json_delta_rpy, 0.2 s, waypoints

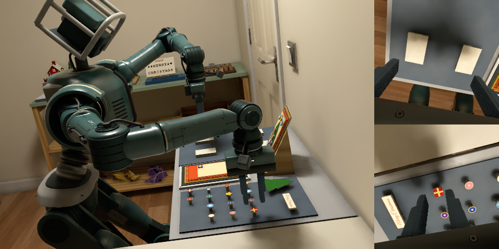R 475 -404 52, 0 1 -100, -100 1 0, 28. L 375 116 122, -1 0 -100, 0 -100 0, 110. Base. Camera 388 -1293 535, -5 95 -30, 99 0 -15

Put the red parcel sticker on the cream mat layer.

{"right": {"position": {"x": -3.0, "y": 2.8, "z": -26.0}, "rotation": {"roll": 0.0, "pitch": 0.0, "yaw": 0.1}}, "left": {"position": {"x": 0.4, "y": -0.9, "z": -0.3}, "rotation": {"roll": 0.3, "pitch": -0.1, "yaw": 0.1}}, "base": {"forward": 0.1, "left": -0.3, "turn_left": 0.0}}
